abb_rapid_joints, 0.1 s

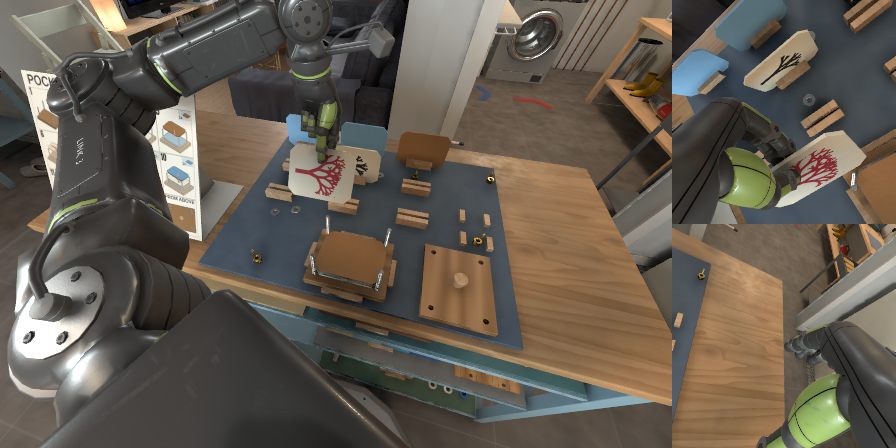R joints 114 44 -77 110 83 -97 64, 458 -158 296, 0 0 -100, 100 0 0, 96, tips 15 -12 123, 21 106 124, 4 106 125, -13 107 122, -28 104 102. L joints 105 69 -82 110 93 -103 63, 397 321 184, -41 -17 -90, -83 -34 45, 0, tips 15 -39 124, 24 -54 125, 7 -54 125, -10 -41 57, -22 -42 52. Torso joints 319. Base. Head 38 50. Camera 83 48 483, 50 39 -77, 61 -79 0
T_ROB_R: MoveAbsJ [113.9,44.5,-76.6,110.5,82.7,-97.2,64.5], vmax, fine, tool0;
T_ROB_R: g_MoveTo 96.0;
T_ROB_R: Set_thumb [14.9,-12.0,123.1];
T_ROB_R: Set_index [21.1,105.6,124.2];
T_ROB_R: Set_middle [3.9,106.3,125.3];
T_ROB_R: Set_ring [-12.5,106.7,121.6];
T_ROB_R: Set_little [-28.1,104.4,102.2];
T_ROB_L: MoveAbsJ [104.5,68.8,-82.5,109.9,92.6,-103.2,62.8], vmax, fine, tool0;
T_ROB_L: g_MoveTo 0.0;
T_ROB_L: Set_thumb [15.4,-39.3,123.8];
T_ROB_L: Set_index [24.0,-53.8,125.2];
T_ROB_L: Set_middle [6.5,-53.6,125.1];
T_ROB_L: Set_ring [-10.0,-41.4,56.5];
T_ROB_L: Set_little [-21.8,-41.6,51.6];
Set_torso [319.2];
Set_base [0.0,0.0,0.0];
Set_head [37.6,50.3];

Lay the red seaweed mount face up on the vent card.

T_ROB_R: MoveAbsJ [113.9,44.5,-76.5,110.6,82.8,-97.2,64.5], vmax, fine, tool0;
T_ROB_L: MoveAbsJ [102.3,62.5,-82.3,107.7,100.2,-105.4,69.5], vmax, fine, tool0;
T_ROB_L: g_MoveTo 0.1;
T_ROB_L: Set_thumb [16.5,-51.0,119.6];
T_ROB_L: Set_index [22.7,-48.8,123.4];
T_ROB_L: Set_middle [5.7,-47.6,122.1];
T_ROB_L: Set_ring [-10.6,-41.9,56.1];
T_ROB_L: Set_little [-21.6,-41.4,51.1];
Set_base [0.1,-0.1,0.0];
